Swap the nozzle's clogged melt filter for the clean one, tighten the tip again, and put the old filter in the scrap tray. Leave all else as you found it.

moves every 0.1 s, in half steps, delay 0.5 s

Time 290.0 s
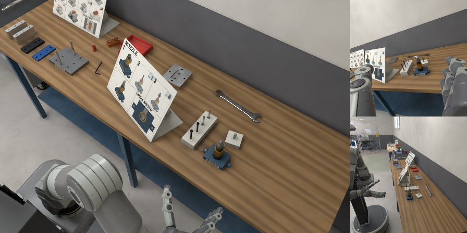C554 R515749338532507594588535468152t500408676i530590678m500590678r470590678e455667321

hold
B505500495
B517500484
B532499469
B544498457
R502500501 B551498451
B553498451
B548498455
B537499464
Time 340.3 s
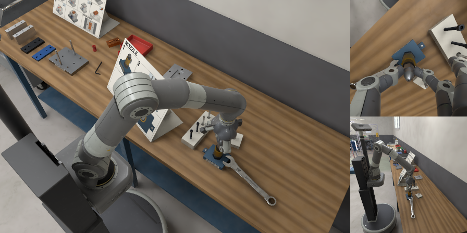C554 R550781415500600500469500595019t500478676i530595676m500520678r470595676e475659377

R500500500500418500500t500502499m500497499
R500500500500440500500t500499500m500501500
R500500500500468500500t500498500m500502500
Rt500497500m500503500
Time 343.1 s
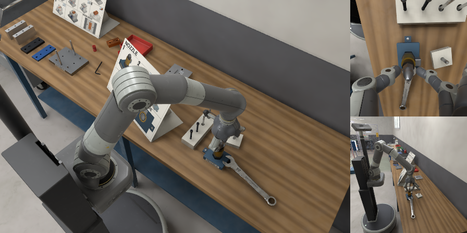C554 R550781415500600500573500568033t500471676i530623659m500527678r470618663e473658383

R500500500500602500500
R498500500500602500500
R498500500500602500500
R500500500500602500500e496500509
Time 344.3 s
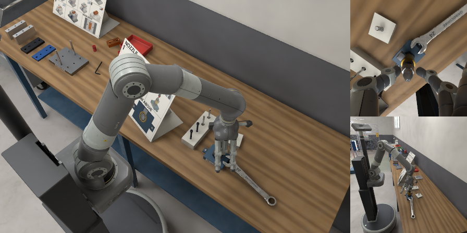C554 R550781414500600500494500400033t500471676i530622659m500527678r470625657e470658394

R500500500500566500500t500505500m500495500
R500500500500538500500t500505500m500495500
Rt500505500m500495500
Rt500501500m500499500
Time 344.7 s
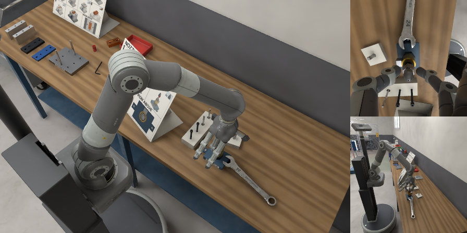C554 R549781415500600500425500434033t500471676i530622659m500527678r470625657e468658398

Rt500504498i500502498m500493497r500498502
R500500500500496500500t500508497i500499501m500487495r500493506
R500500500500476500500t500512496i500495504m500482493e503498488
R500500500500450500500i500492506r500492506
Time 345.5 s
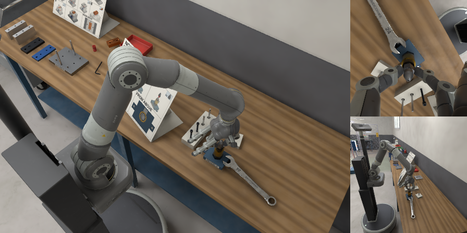C554 R549781415500600500402500479021t500477676i530620661m500520678r470623659e467659402

R500498500500398500500i500496502r500492505
R500498500500398500500i500495502r500492505
R500498500500398500500i500495502r500492504
R502498500500398500500i500494503
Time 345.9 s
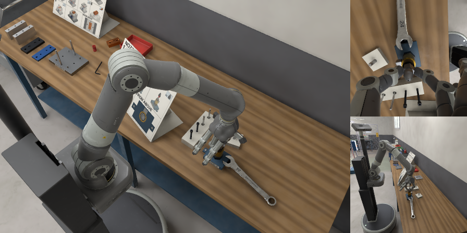C554 R549781415500600500427500432019t500477676i530611668m500520678r470613666e468658398

R502500500502400500500i500494503r500496502e507498475
R502500500502400500500i500495502r500496502
R500498500500400500500
R502498500500398500500
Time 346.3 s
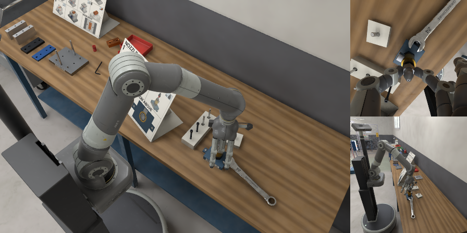C554 R549781415500600500496500400019t500477676i530604672m500520678r470603672e469658394

R502498500500398500500
R502498500500398500500
R502500500500398500500
R502500500500400500500
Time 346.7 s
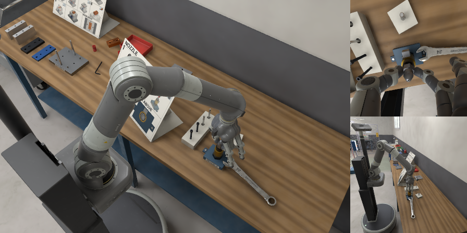C554 R550781415500600500568500426019t500477676i530596676m500520678r470597676e471658390

R500498500500400500500
R500498500500398500500
R502500500500398500500e509502477
R500500500500400500500
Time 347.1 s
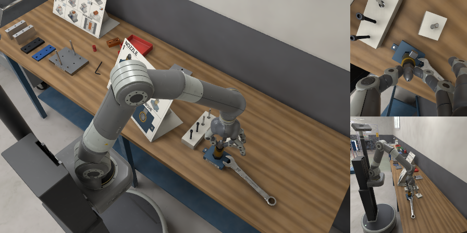C554 R550781415500600500600500496019t500477676i530595676m500520678r470595677e472658387

R500498500500398500500
R500498502500398500500
R500500502500400500500
R500500500500400500500
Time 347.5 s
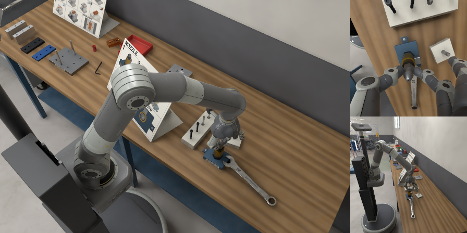C554 R550781415500600500574500567019t500477676i530595676m500520678r470595677e473658383

R500498500498398500500
R500498500498398500500
R500500500500400500500e510508473
R500500500500400500500
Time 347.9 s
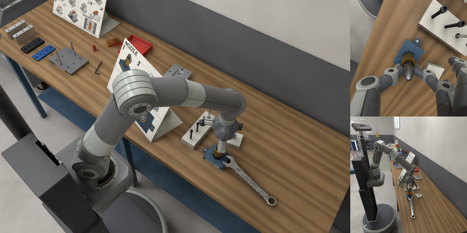C554 R550781415500600500505500600019t500477676i530595676m500520678r470595677e474658379

R500498500500406500500
R500500500500420500500
R500498500500444500500
R500496500500472500500
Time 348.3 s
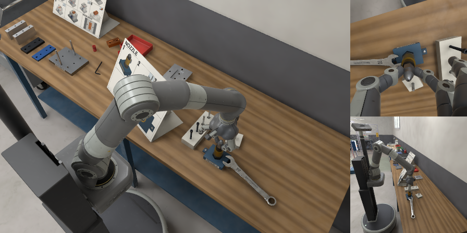C554 R549781415500600500433500575019t500477676i530595676m500520678r470595677e476659375

R500496500
hold
R498498500
hold
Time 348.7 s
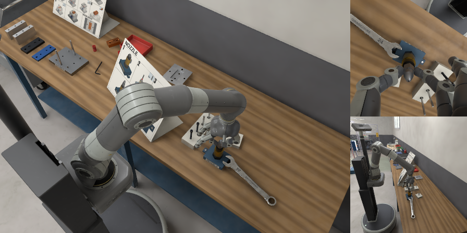C554 R550781415500600500401500514019t500478676i530595676m500520678r470595677e477661370

hold
R500496500
R500492500
R500482500
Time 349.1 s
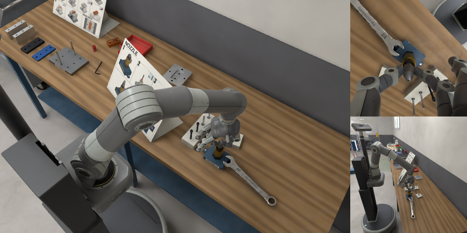C554 R550780415500600500400500501019t500478676i530595676m500520678r470595677e478661369

R500472500
R500460500
R504452501500502500500
R518458504500512500500
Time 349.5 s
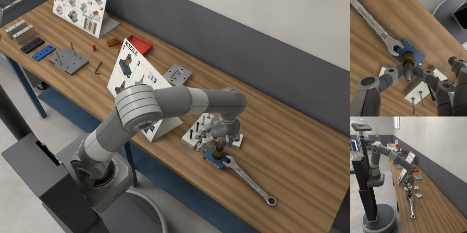C554 R549780415500600500400500502019t500478676i530595676m500520678r470595677e477661369

R537476510500524502500
R564506516500540502500
R586530518500554500500
R593542514500560500500
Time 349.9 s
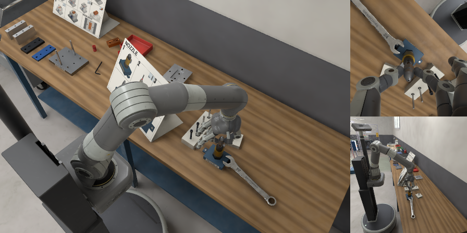C554 R549773415500600500400500502019t500478676i530595676m500520678r470595677e474659369

R592546507500560500500
R593548497498560498500
R590552489498562498500
R587554478501562496500
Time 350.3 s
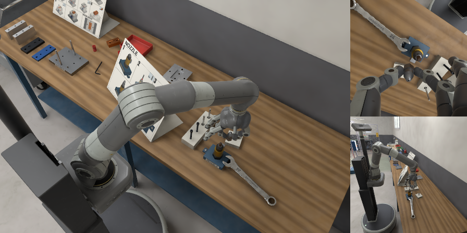C554 R560770417500600500403500525019t500478676i530595676m500520678r470595677e479661371

R581554464501562496500
R570554450500560498500
R559558443500558498500
R544566448499546496500e532548484
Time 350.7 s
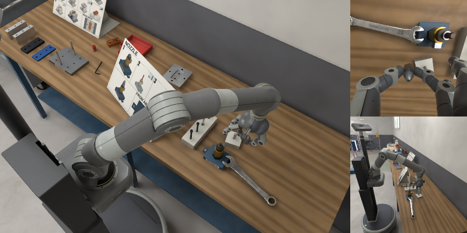C554 R580780418499600500425499566019t500478676i530595676m500520678r470595677e496675376

R528570463501530496500
R512560480500516498500
R504544493
R500524500
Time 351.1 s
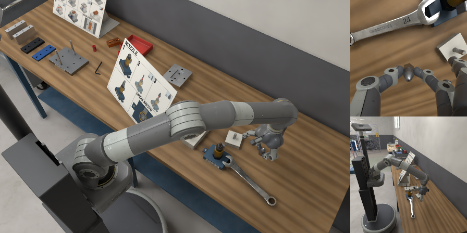C554 R597792410499600500463499593019t500478676i530595676m500520678r470595677e509689379

R500512500t500509497m500487496
Rt500503499m500496499
R500500500t500499500m500501500
Rt500498500m500502500
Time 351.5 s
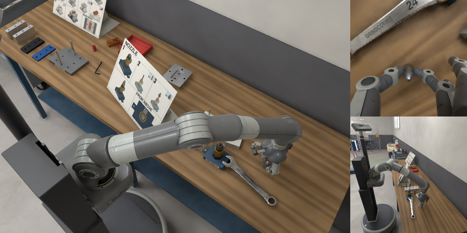C554 R602806403499600500483500598019t500478676i530595676m500520678r470595677e515699377

Rt500496500m500503500
Rt500496500m500503500
Rt500495500i500514493m500505500r500515492
Ri500517491r500520488
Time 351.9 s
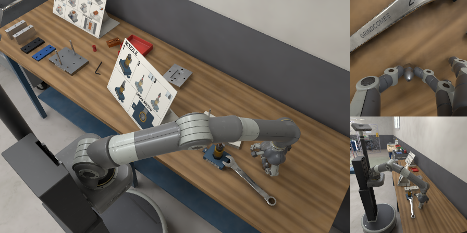C554 R603809403500600500482500598020t500477676i530595676m500521678r470595677e516700377

Ri500517490r500521487
R500498500i500516489r500516489
R500490500i500513490r500511491
R500476500i500510492r500507494
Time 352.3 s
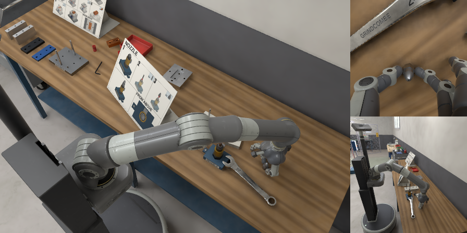C554 R602808403500600500482500598028t500473676i530595676m500524678r470595676e516700377

R500456500
R496438499502502500500t500504500m500496500
R487424501507518497500t500504499i500501500m500494498r500499500
R475418503513538495500t500503500i500501499m500496500r500501499
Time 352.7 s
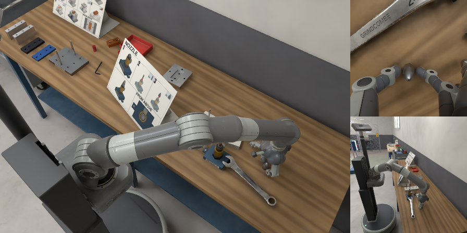C554 R602808403500600500482500598034t500471676i530617663m500528678r470619662e515700377

R464422505522556494500t500504499i500499501m500494498r500500501
R458430503527568498500t500499500i500499500m500501500r500502499
R454436505531570500500t500500501i500503497m500501500
R452440506534568503500
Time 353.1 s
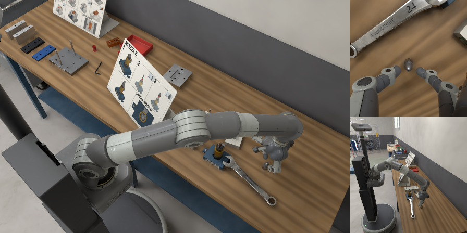C554 R602797403501600501485499599031t500472676i530624657m500526678r470624657e513696377

R447446507536568506500m500501501
R443456508537568510500
R438470511538566514500t500500499
R432482512539564517500
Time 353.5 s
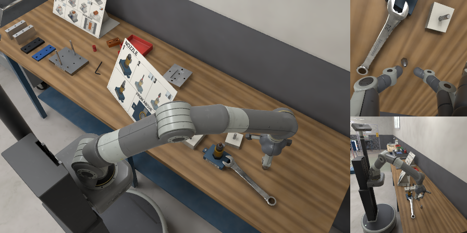C554 R594781404508598516529482594024t500474675i530621660m500522677r470625657e501680371

R426494513541562519500
R422504512542560521500
R422512512544558524500
R422516512546554526500
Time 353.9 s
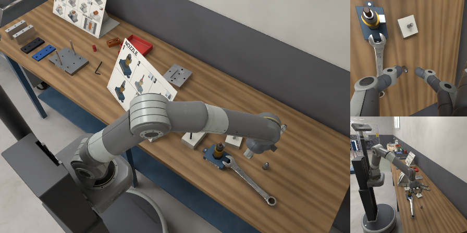C554 R582770407517592535572464559027t500474676i530622659m500524678r470625657e485666366

R428518513545548528500
R438518511541542527500
R455516509530530521500
R472510506517518514500
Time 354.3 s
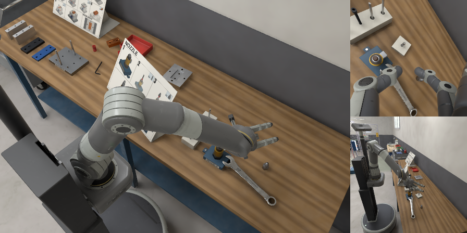C554 R566769410526582552594466507026t500474675i530623659m500524678r470625657e469657364

R487506503509508506500
hold
hold
hold
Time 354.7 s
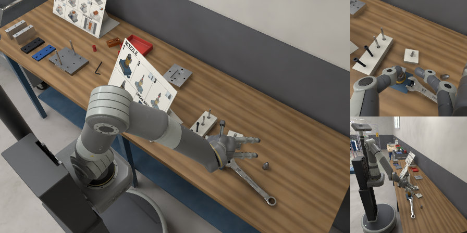C554 R551772412532569565593490465026t500474675i530623659m500524678r470625657e461654362

R500504502
R500510500
R500516500
R500522500500498502500e519510479
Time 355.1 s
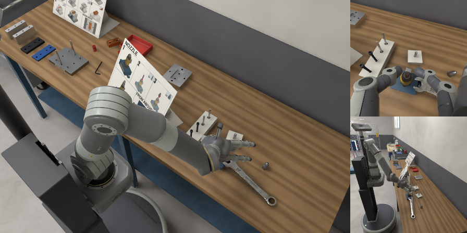C554 R549773413533567567591496459026t500474675i530623659m500524678r470625657e460654361

R500524502
R500522500500500500500
R498516500
R500510500t500503500i500502498m500496500
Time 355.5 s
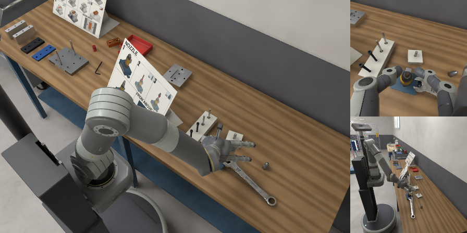C554 R549775413533567567591495460026t500474675i530623659m500524678r470625657e461654361

Rt500504500m500495500
Rm500495500
Rt500504500m500495500
Rt500504500m500495500
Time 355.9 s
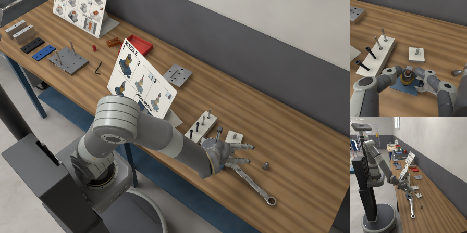C554 R549780413532567567592496460026t500474675i530623659m500524678r470625657e465657357

Rt500504501m500495500
Rt500504501m500495500
Rt500504500m500495500
Rt500501499m500498499
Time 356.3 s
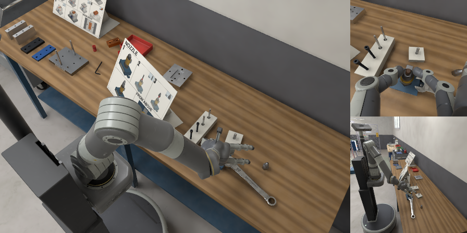C554 R549781413532567567592496460018t500477675i530622660m500519678r470625657e466657356

Rt500504498i500502498m500494497r500499501
Rt500507497i500498501m500489495r500495504
Rt500509496i500494505m500487494r500491508
R500496500t500508497i500493506
